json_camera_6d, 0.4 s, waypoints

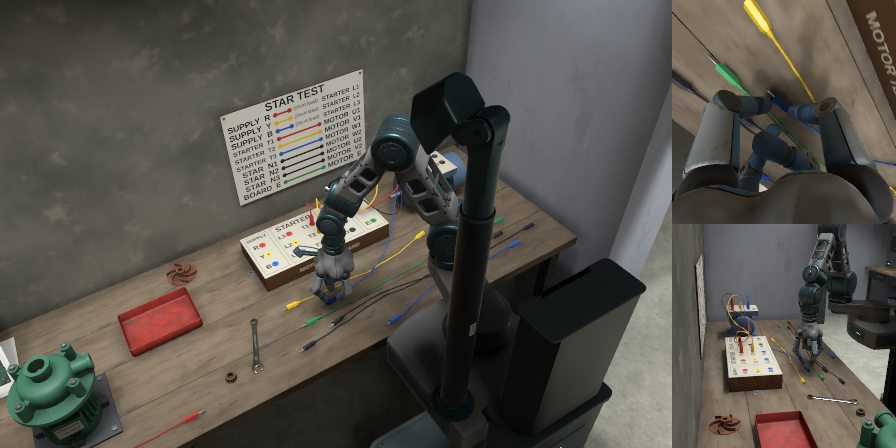R -1 184 1588, 3 76 65, 80 -40 44, 0, tips 0 -34 157, 20 0 157, 0 -23 98, -20 0 157. Base. Camera 2006, -7 -74 -67
{"arm": {"position": [-0.001, 0.184, 1.588], "rotation": [-0.595, -0.507, 0.623, 0.803, -0.401, 0.440], "gripper": 0.000, "thumb": [0.000, -0.034, 0.157], "index": [0.020, 0.000, 0.157], "middle": [0.000, -0.023, 0.098], "ring": [-0.020, 0.000, 0.157]}, "base": [0.000, 0.000, 0.000]}

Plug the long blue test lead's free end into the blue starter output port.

{"arm": {"position": [-0.007, 0.202, 1.606], "rotation": [-0.585, -0.517, 0.624, 0.811, -0.374, 0.450], "gripper": 0.000, "thumb": [0.000, -0.034, 0.157], "index": [0.020, 0.000, 0.157], "middle": [0.000, -0.024, 0.098], "ring": [-0.020, 0.000, 0.157]}, "base": [0.000, 0.000, 0.000]}
